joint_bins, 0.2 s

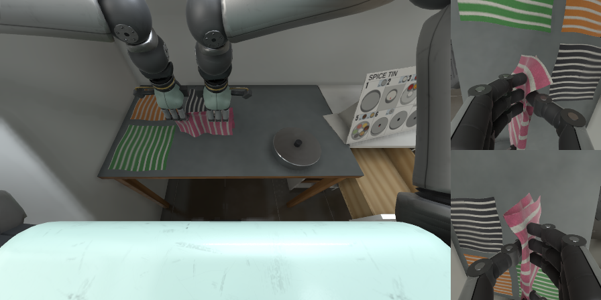R joints 123 7 -107 104 -71 13 7, 512 23 993, 26 0 -96, -96 0 -26, 0, tips 0 -7 144, 23 10 147, 0 10 146, -23 10 147. L joints 127 35 -115 119 -71 11 -8, 516 160 990, 25 1 -97, 97 1 25, 0, tips 0 9 144, 23 -8 147, 0 -9 146, -23 -8 147. Torso joints 662. Base. Head 0 58. Camera 124 1 1374, 53 0 -85, 0 -100 0

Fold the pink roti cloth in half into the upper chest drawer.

128 128 128 128 128 128 128 0 128 128 128 128 128 128 128 128 128 128 128 128 128 128 128 128 128 128 128 0 128 128 128 128 128 128 128 128 128 128 128 128 128 128 128 128 128 128
